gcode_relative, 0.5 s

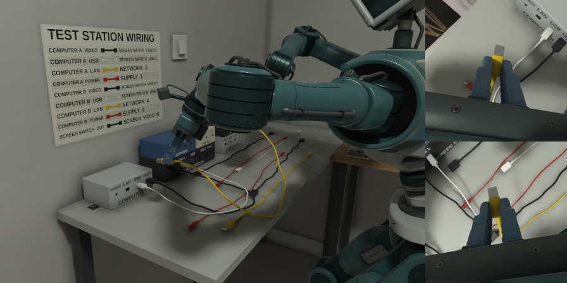R 394 7 196, 44 -23 -87, -45 -89 1, 13. L 460 327 166, 43 25 -87, 48 -87 -1, 13. Base. Camera -28 906 420, 51 -81 -27, -84 -54 1

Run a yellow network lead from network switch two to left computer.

T1 G91 G1 X90.0 Y50.3 Z-15.3 A-0.2 B0.0 C19.8 S0.0
T2 G91 G1 X54.7 Y1.4 Z-28.0 A-0.4 B0.1 C-18.8 S0.0
